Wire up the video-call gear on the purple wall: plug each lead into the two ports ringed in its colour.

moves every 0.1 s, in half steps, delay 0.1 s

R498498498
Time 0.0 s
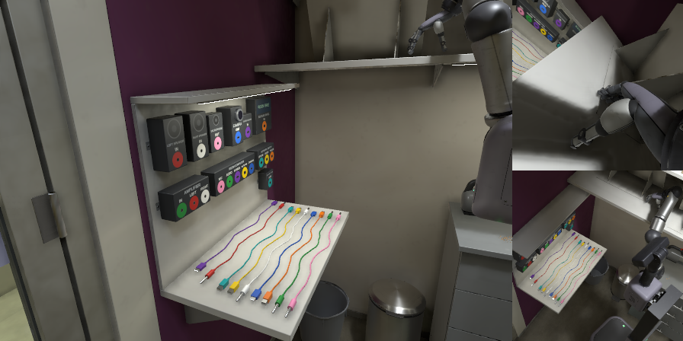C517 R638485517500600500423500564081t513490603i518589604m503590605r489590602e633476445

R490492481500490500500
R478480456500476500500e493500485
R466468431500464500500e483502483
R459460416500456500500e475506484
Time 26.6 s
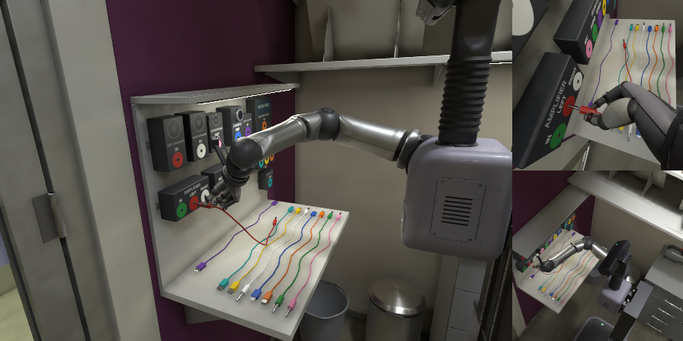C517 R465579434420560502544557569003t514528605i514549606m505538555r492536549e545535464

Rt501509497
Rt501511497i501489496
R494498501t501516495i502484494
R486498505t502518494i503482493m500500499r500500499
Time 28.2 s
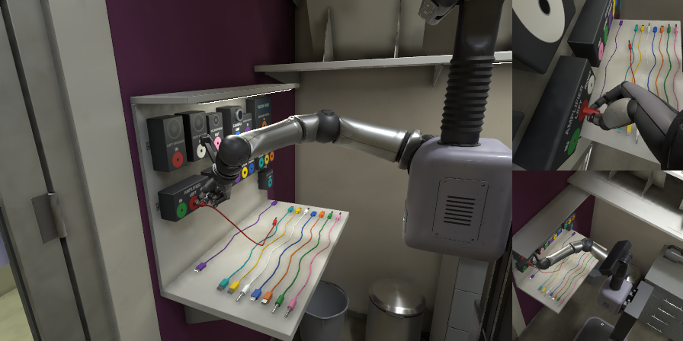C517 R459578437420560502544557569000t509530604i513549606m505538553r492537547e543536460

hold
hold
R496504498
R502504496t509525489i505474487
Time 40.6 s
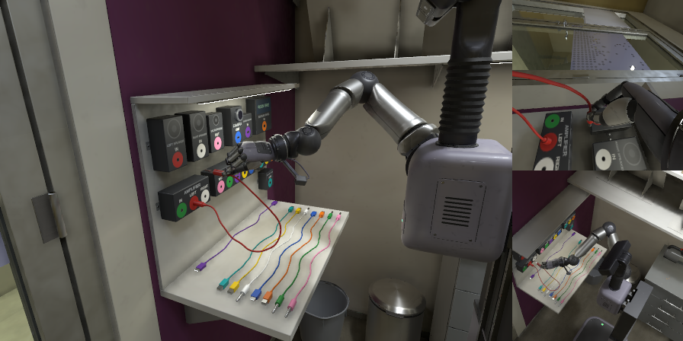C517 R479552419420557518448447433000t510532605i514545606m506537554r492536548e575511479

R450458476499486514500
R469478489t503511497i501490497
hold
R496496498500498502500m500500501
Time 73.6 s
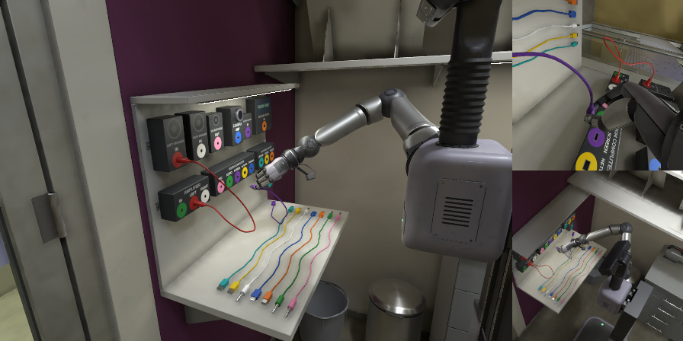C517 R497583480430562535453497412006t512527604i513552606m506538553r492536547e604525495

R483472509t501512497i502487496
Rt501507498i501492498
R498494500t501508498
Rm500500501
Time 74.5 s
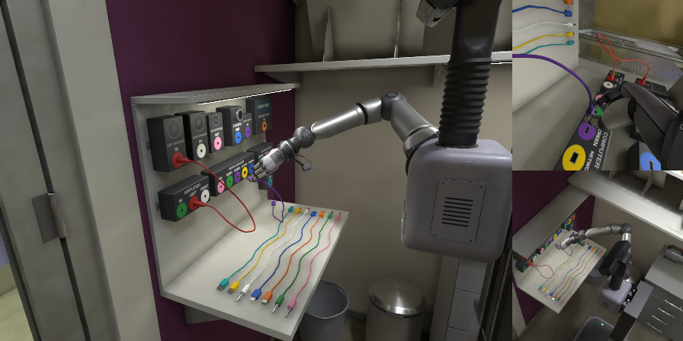C517 R494578482430564533456498410006t512526605i513552606m506538553r492536547e604528496

R469494530493490487500
R470496524493492491500
R473496514
R477498506498498498500
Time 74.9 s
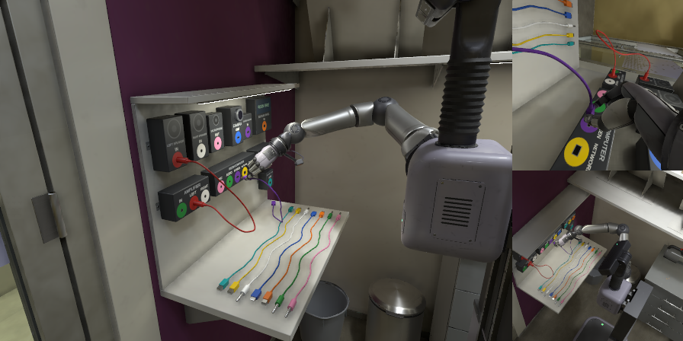C517 R490578487433569527460497408006t512526605i513552606m506538553r492536547e600531497

R482500502
R486500499
R488500499
hold
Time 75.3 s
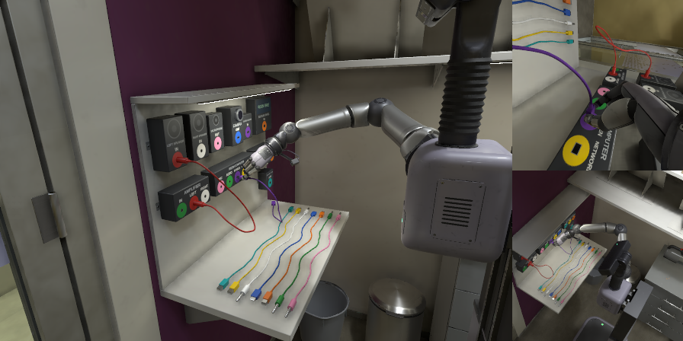C517 R487578487433570526461497408006t512526605i513552606m506538553r492536547e596532497

R494498499
hold
Rt500508498r500500501
Rt500510497i502490497
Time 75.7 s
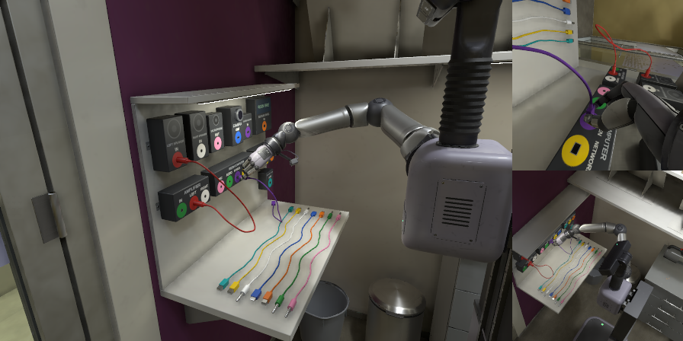C517 R487578488433570526461497408006t513526605i513552606m506538553r492536547e595532497

R498500500t500511497i502488496r499500500
Rt500513496i502487495
Rt501515495i502486495m500500499
Rt501517494i502485494
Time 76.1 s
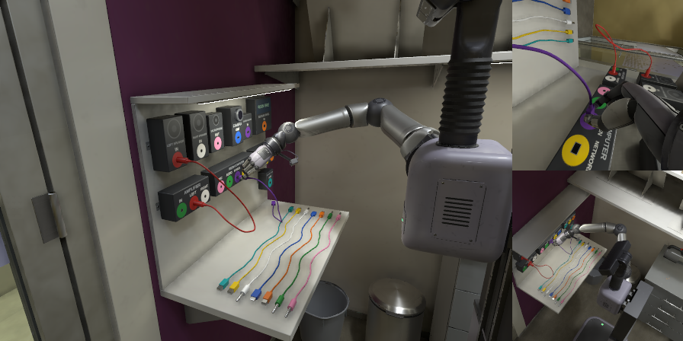C517 R486578488433570526461497408006t513526605i513551605m506538553r491536548e595532497

Rt501520493i503481493
R494500503494496503500t503526489i505475489
R489500507492492505500t503527488i505474488
R487500509502490500500
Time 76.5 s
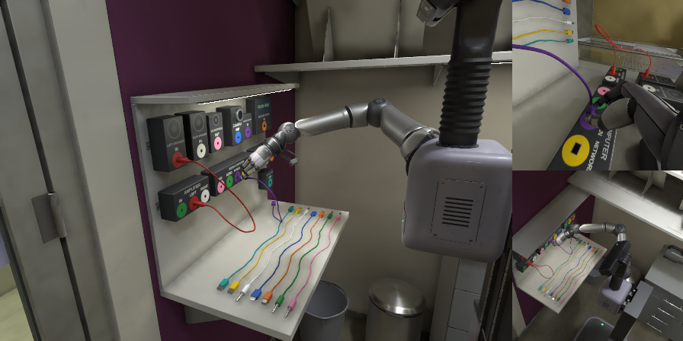C517 R486578488432569525462496408005t513527605i513551605m506538553r491536547e595533497

R485500511515490493500
R485502509508492497500
R483504509494496503500
R485506509492498505500
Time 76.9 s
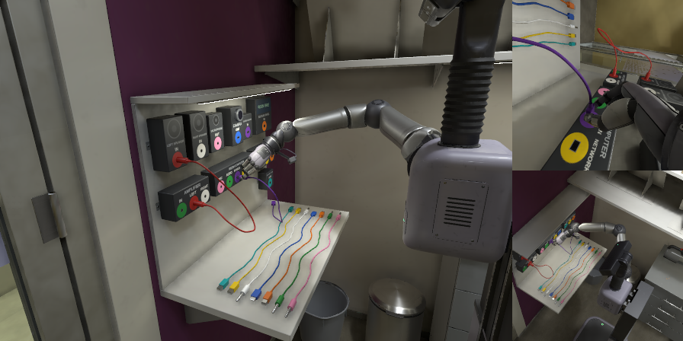C517 R486578488432570523467499406005t514527604i514551605m506538553r491536547e593534497

R485504509498500502500
hold
hold
hold
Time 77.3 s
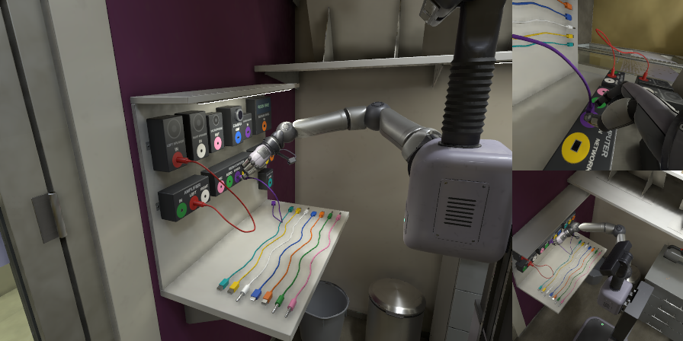C517 R486578489431570521468496405005t514527604i514551606m506538553r491536547e593535498

hold
R490504503
R492504501
hold
R492502501
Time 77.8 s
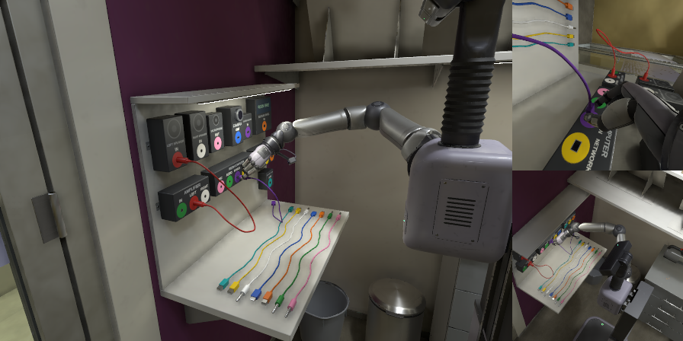C517 R486578489431570521467497406005t514527604i514551606m506538553r491536547e593535498

Rt500526489i504474487
hold
hold
hold
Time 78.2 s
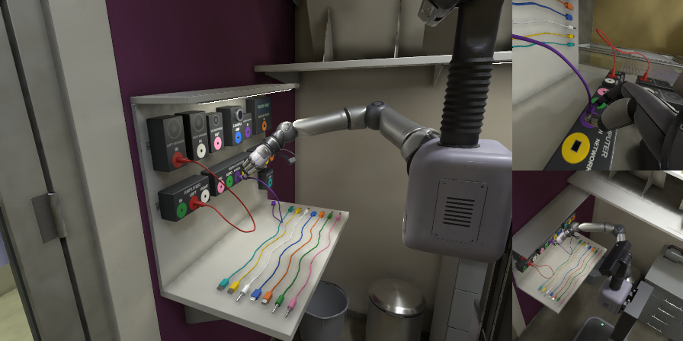C517 R486578489431570521467497406005t513527604i514551605m506538553r491536547e594535498

R488500499504508498500
R486500497504514498500
R488500497496510502500
R490502499487502507500
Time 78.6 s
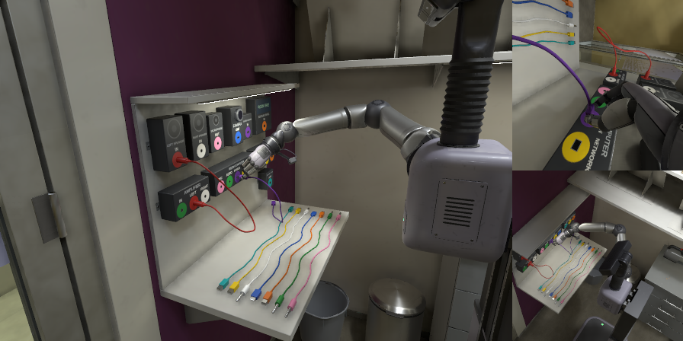C517 R486578489433570524464498407005t512526605i514550605m506538553r491536547e594534497

R492502503494496503500t503528488i503476488
R490502505508496499500
R488500503521496492500
R488500501525496490500
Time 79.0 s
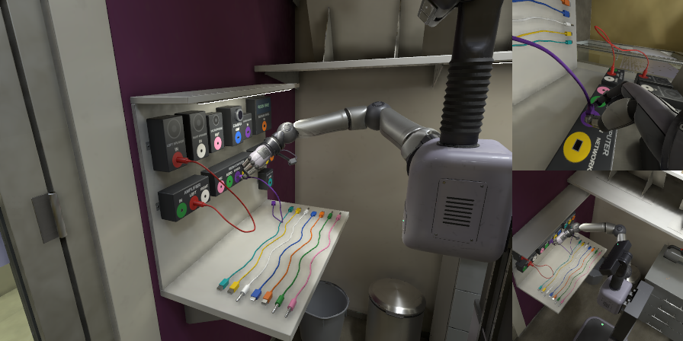C517 R486578489432569524465498406005t511526605i515550605m506538553r491536547e594534497

R488500503513496493500
R488502505498498502500t505528488
R487504507483498507500
R487506507479500510500
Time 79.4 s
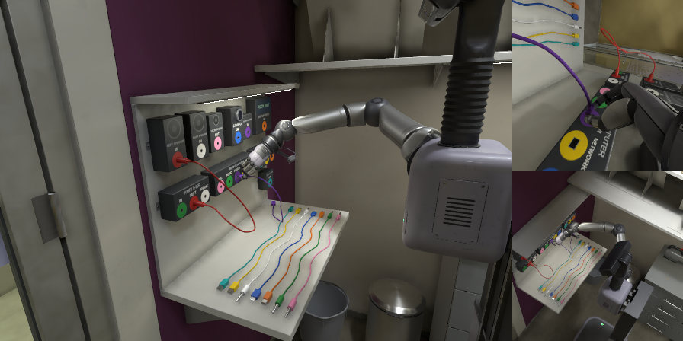C517 R486578489433570525467502406005t512526605i515550605m506538553r491536547e593532497

R488504505490500505500
R486504501502500500500
R486502499508500497500
hold
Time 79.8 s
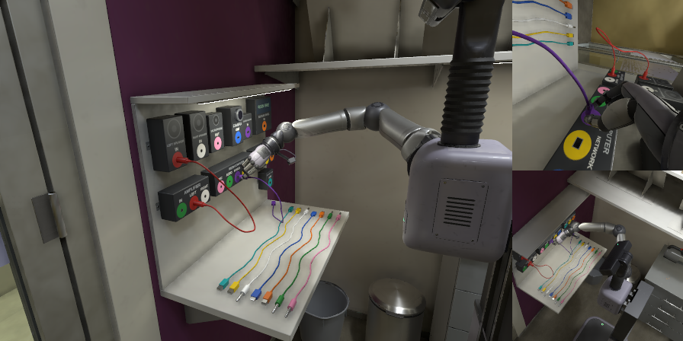C517 R486578489431570521467496406006t512526605i515550605m506538553r491536547e593536498

Rt505529487i502477489
hold
hold
R492502495502508500500t505526489i502480491
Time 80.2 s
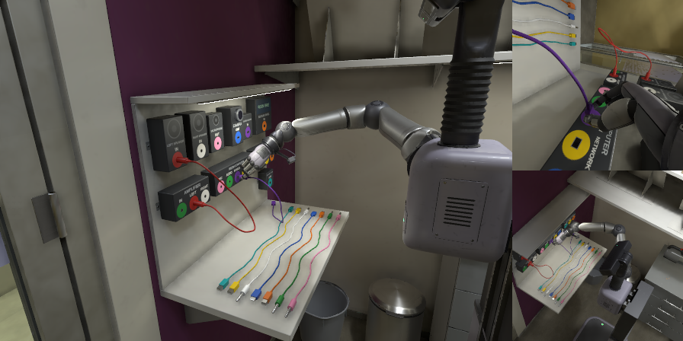C517 R486578489432570523467499406006t513525605i515550605m506538553r491536547e593534497

R495502490500514500500t503520493i501485494
R495502490500514500500t501507498i500495498
Rt499499500i501500500
Rt499498500i501502500
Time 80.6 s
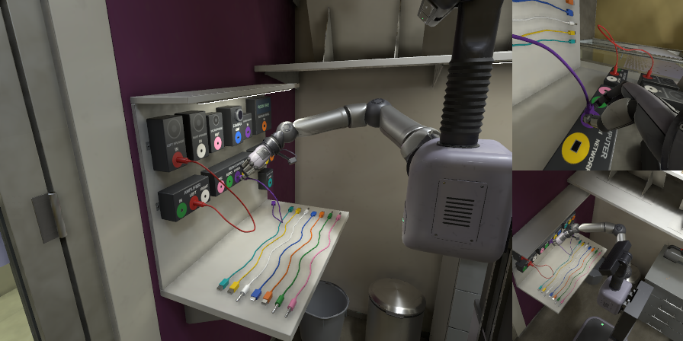C517 R486578488433570526462499407007t514524605i514550605m506538553r491536547e594533497

R496500498t499497500i501503500
Rt499497500i500504500
Rt499497500i500503500
Rt500499499i499503500m500499504r500499504
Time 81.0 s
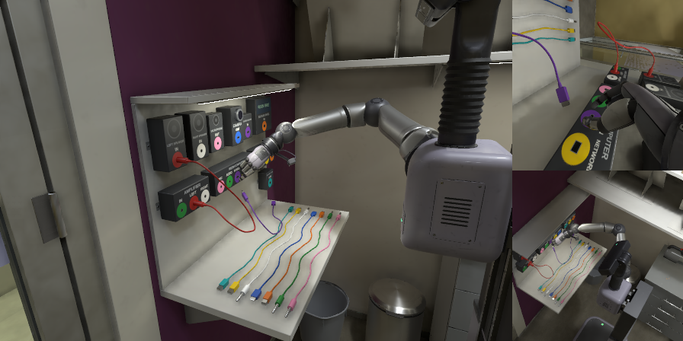C517 R485579488434570527461499408013t513521605i515554605m506538553r491536547e594532497

R502500496i499502500m500498506
R509500493t500501500i498501501m500499507r501499505
R517500487i499501500m500500505r501499504
R523500486t500501500m500501504r501499504
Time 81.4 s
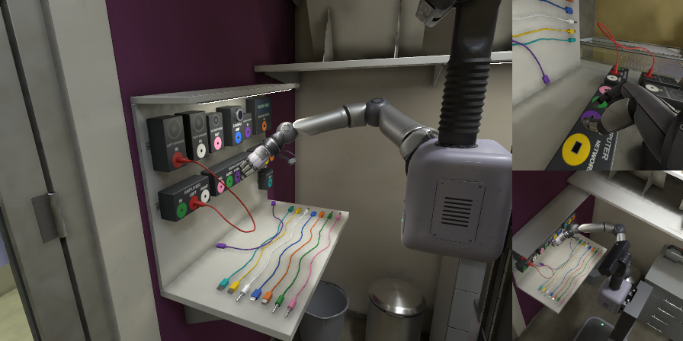C517 R486579488434570527461499408013t513521605i513557606m506536560r492534553e595532497

R525500484m500500502
R519502488i499500500m499500502
hold
R504500494
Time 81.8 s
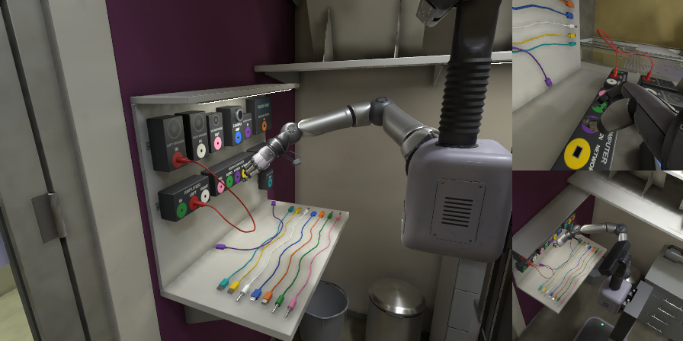C517 R489579486434570527461499408013t513521604i513557605m505536562r492534555e597532497

Rt499503500i500497500
Rt499504500i500496500
Ri500496500
Rt500504500i500495500
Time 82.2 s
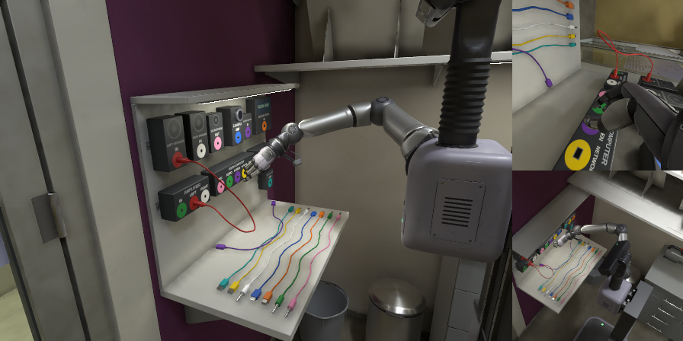C517 R489579486434570527461499408009t512524604i513554605m505536562r492534555e598532497

Rt500504500i500495500
Ri500495500
Rt500504500i501495500
Rt500504500i501495500
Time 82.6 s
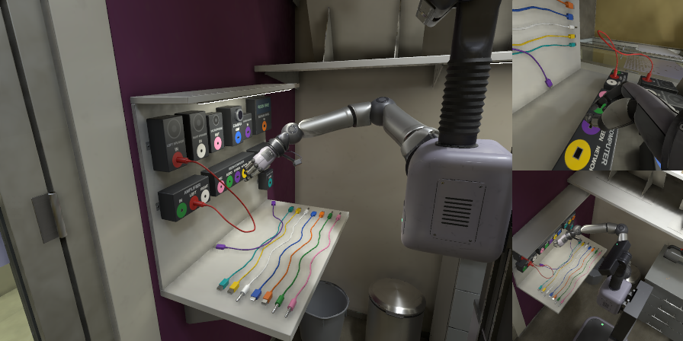C517 R489579486434570527461499408002t512528604i513549605m505536562r492534555e598531497

Rt500504500i501495500
Rt500504500i500495499
Rt500504500
R498498498t500504500
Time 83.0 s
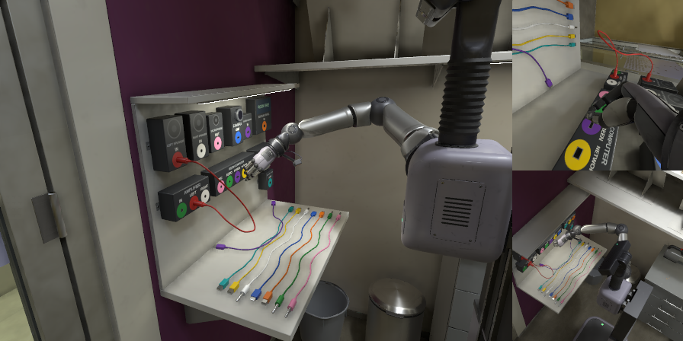C517 R489579486434570527461499408000t513532604i514543605m505536562r492534555e598532497

R496496500t500501500i500499500
Rt501504499i501496499m501500499r500500499
Rt501504498i501495498m501500497r500500498
Rt501510496i502489496r500500497
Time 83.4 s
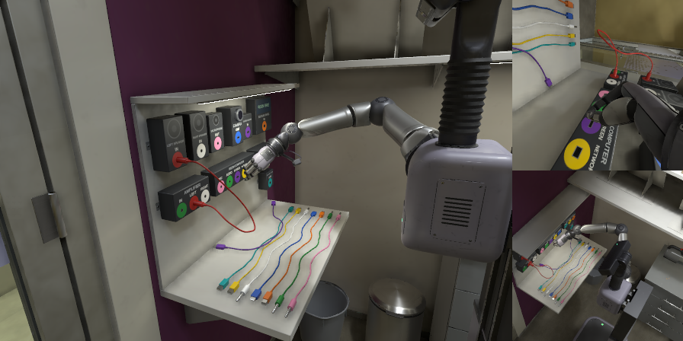C517 R489579486434570527461499408000t513534605i514543605m505536562r492534555e597531497

Rt500504499i500495499m500500497
Rt500504499m500500497r500500498
Rr500501498
R502498496500502500500i501497499
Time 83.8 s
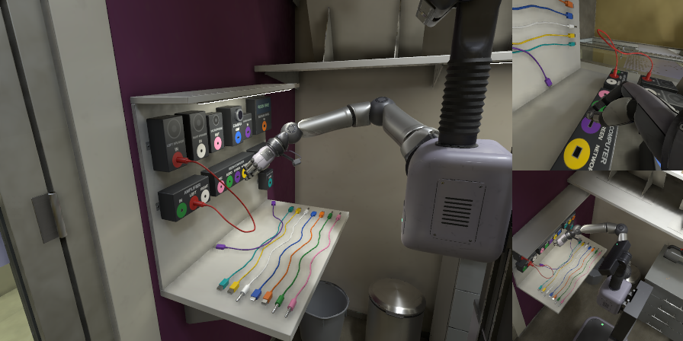C517 R489579486434570527461499408000t512533605i514541605m506536558r492534552e597531497

R511496491494506501500t501501499i500501500m500500501r499500500
R521492484486514501500t500495500i499508501m500500503r500499503
R526494476478522502500t500492500i498513501m500500505r500499504
R525496470470528501500t500493500r500500504
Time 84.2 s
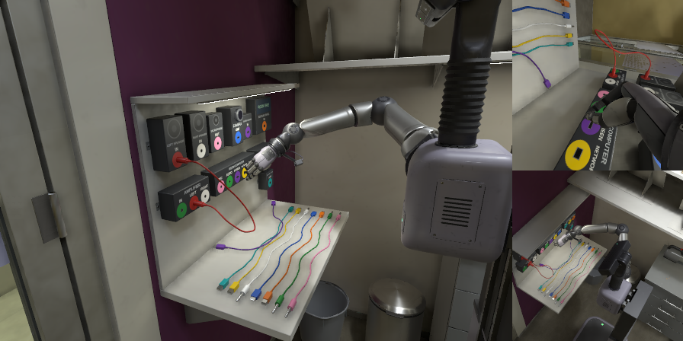C517 R491579485435571527458495410000t512530605i514543605m506536559r492534553e599531497

R519504467466532501500i499508499
R513510467464534503500
R507516470464536503500
R500518472464536503500
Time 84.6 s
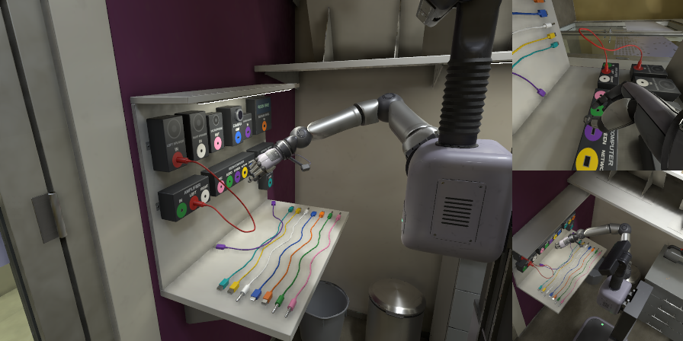C517 R494579481438575525443480420008t512525605i513553605m506536562r492534556e603529497

R496518474464536503500
R494520475464538503500
R494522477464538503500
R494522479464538503500
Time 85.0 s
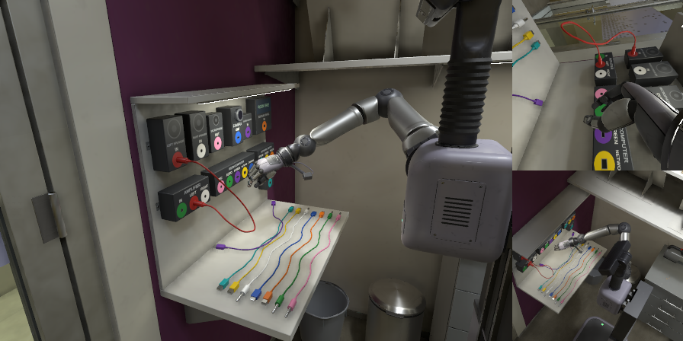C517 R493583477442579521428463441008t512525605i513554605m506536562r492534556e600524494

R492522479464538503500
R492522481464538503500
R491522483466540503500
R491522483466540503500e470506499
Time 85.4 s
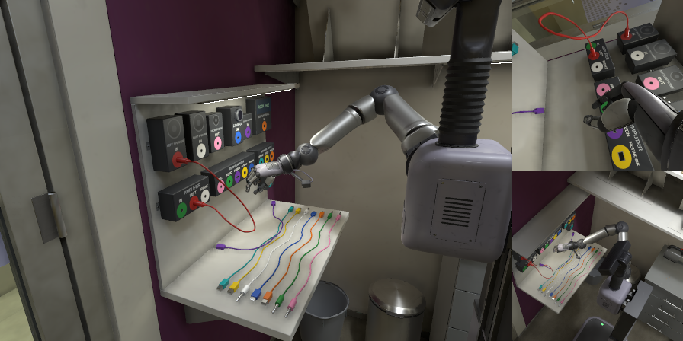C517 R492586474444581517420454461008t512525605i513554605m506536562r492534556e597522493

R491522485465540505500e470512501
R489524487465540505500
R489524489465540505500
R489524489465540507500
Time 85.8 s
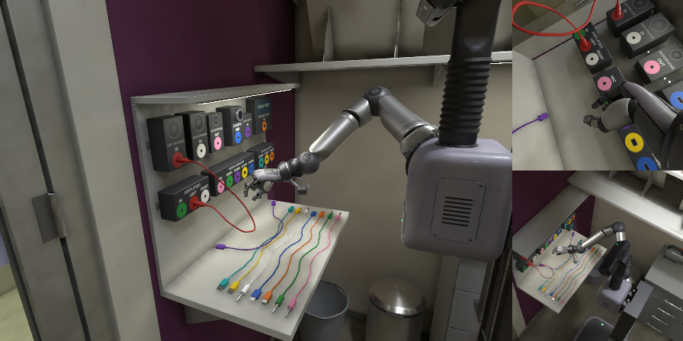C517 R491590472446583514416447488008t512525605i513554605m506536562r492534556e592523493

R489524489467538507500
R489524489467538507500
R489524491467540507500
R489526491467540507500
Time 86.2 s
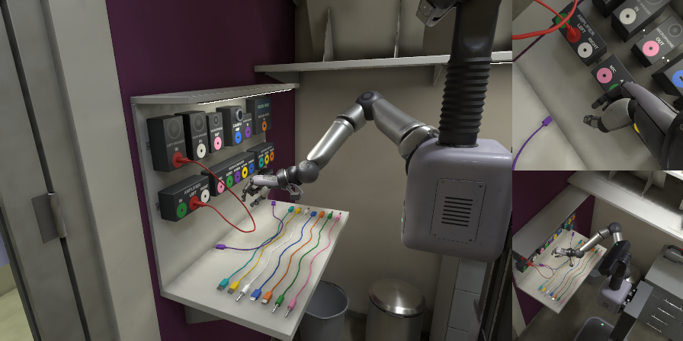C517 R489594471446583509419445519008t512525605i513554605m506536562r492534556e585527493

R489526493467540509500
R491526493467540509500
R491526493467540509500
R493528491467542509500
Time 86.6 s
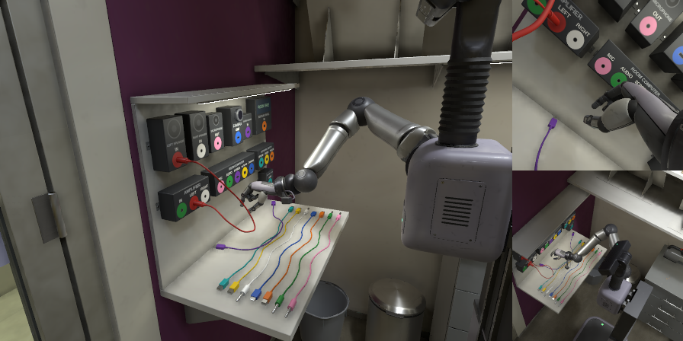C517 R487598470444582507426447542008t512525605i513554605m506536562r492534556e580530493

R493528491469542509500
R493528489469542511500
R493528491471542512500
R493530491471542512500e463542491
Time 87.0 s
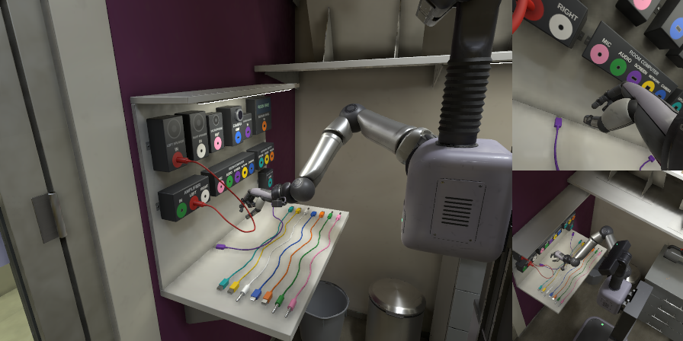C517 R486602469441581506441452565008t512525605i513554605m506536562r492534556e574535491

R493530491471542512500
R493532491471542514500
R493532491473542514500
R493534491473542514500
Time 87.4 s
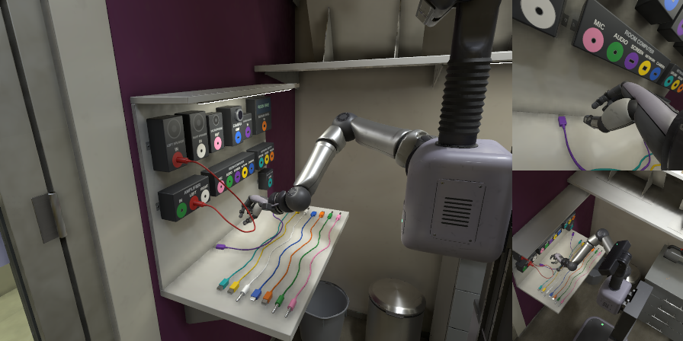C517 R485607468437578507460461583008t512525605i513554605m506536562r492534556e568541489

R493534491473542514500
R491534493473542516500t500496500i500505500
R491536493475544516500
R486536495474544518500
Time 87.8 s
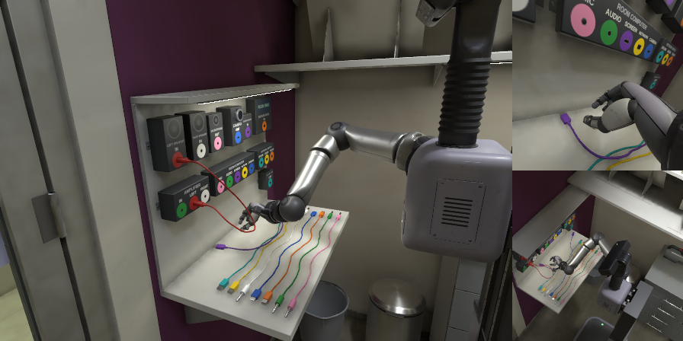C517 R483612467433574510483472594011t512523605i513556605m506536562r492534556e562548486

R484536495476542518500
R482536496474542518500
R480538498476542518500
R478536498476540520500
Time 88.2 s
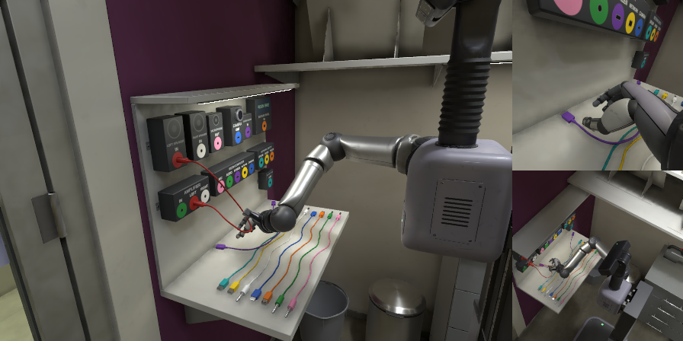C517 R480618467430569516507485599014t512521605i513559605m506536562r492534556e557555482

R476534502478536518500
R476530502481530516500
R482520502487520511500
hold
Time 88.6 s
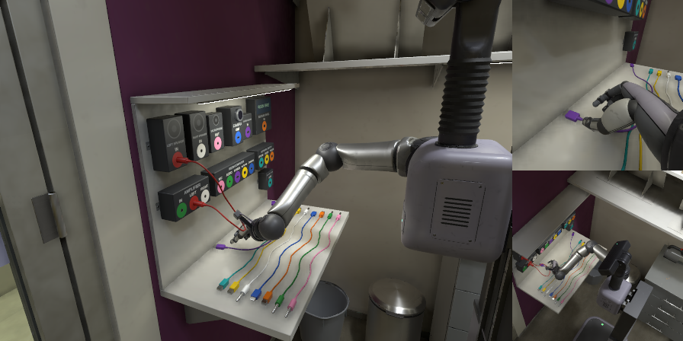C517 R477623468427565522526497596014t512521605i513559605m506536562r492534556e553562478

hold
R500500498
hold
hold
R479506506500496500500
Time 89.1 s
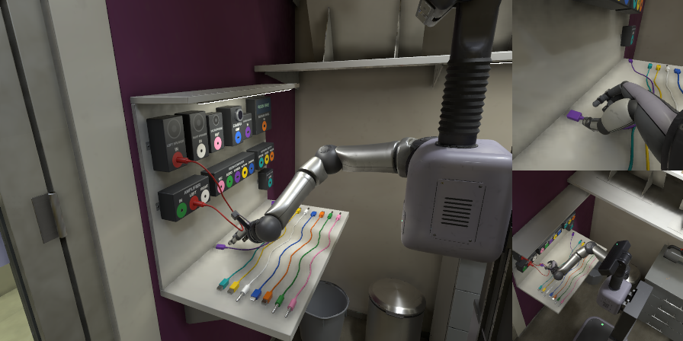C517 R476624468427564523529500596014t512521605i513559605m506536562r492534556e552564476

R461516513500490500500
R450526516500488500500
R455532512500490500500
R469534507
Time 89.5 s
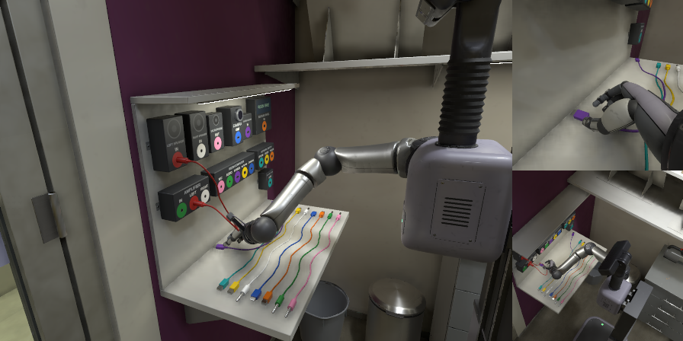C517 R470627470426564519525500597014t512521605i513559605m506536562r492534556e551565475

R480532504500496500500e497528486
R490524501e499522490
R496514500
hold
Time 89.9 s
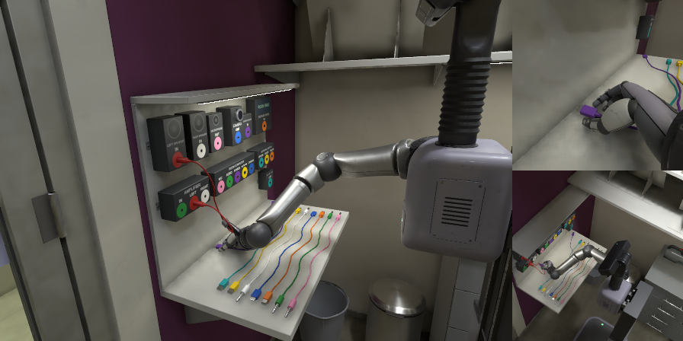C517 R467631471425564518523500597014t513521605i513559605m506536562r492534556e550568472

Rt500499500
Rt499499500
Rt499505500i500496500
hold
Ri500495500
Rt499505500i500495500
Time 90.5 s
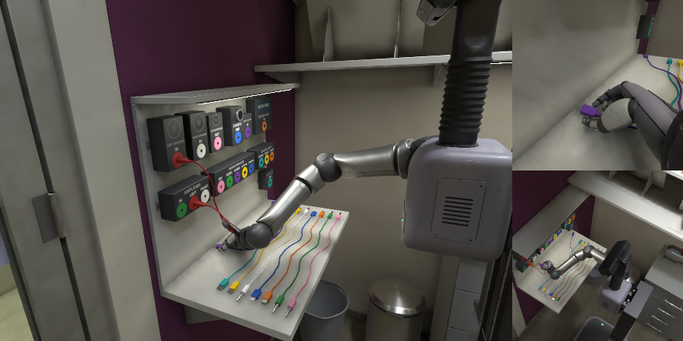C517 R467631471425564518523500597011t514523605i513557605m506536562r492534556e550569472

Rt499505500i500495500
Rt499505500i500494500
Rt499504499i500495499
Rt499509497i501490497m500500499r500500498
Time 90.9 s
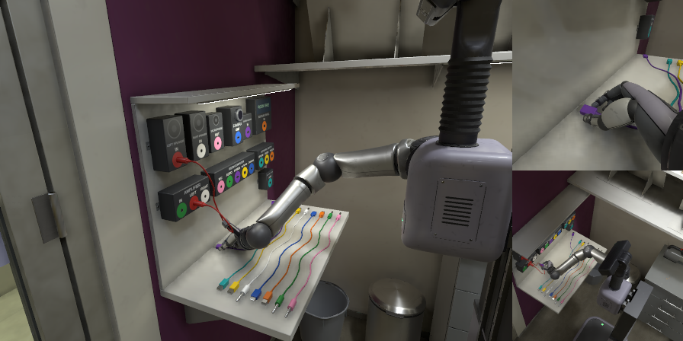C517 R467631471425564518523500597007t514526605i513554606m506536562r492534556e550569472

Rt500514495i502485495m500500497
Rt500515495i502485495r500500497
Rm500500497
R500494498m500500497r500500498
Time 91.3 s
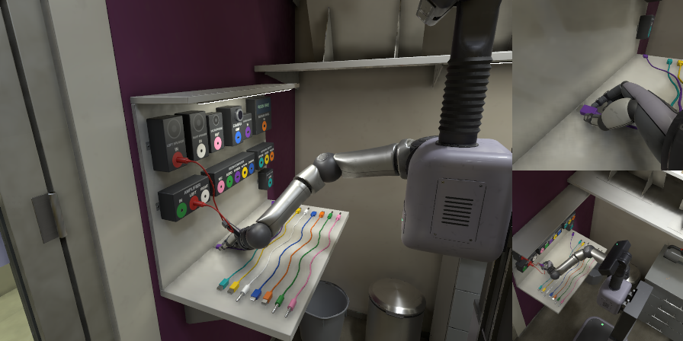C517 R467631471425564518523500597005t514527605i513553606m506537560r492534553e550569472

R500484498r500500498
R500470498
R500458498t501510497i502489497m500500497r500500498
R502464498t500507498i501492498r500500498
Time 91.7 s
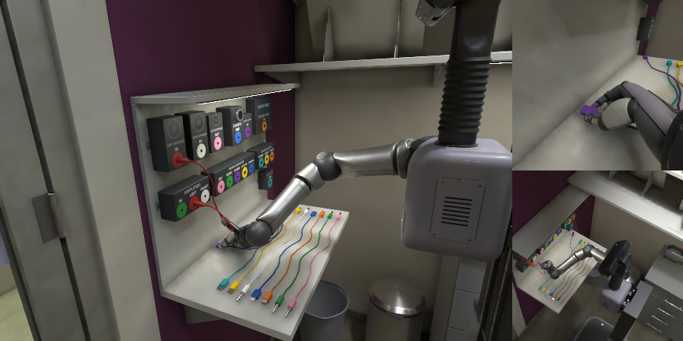C517 R467629471426564518523500597005t513527605i513553606m506537557r492534551e550568473

Rr500501498
hold
Rt501508498m500500501r500501500
hold
